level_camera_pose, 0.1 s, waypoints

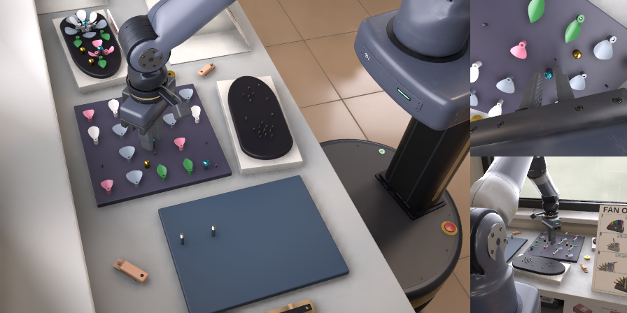R -102 779 676, 0 100 0, -44 0 -90, 22. Base. Camera 815, 5 77 63, 100 -7 0
R474695419500600500456500410022 B500500500

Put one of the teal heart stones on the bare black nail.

B500501500
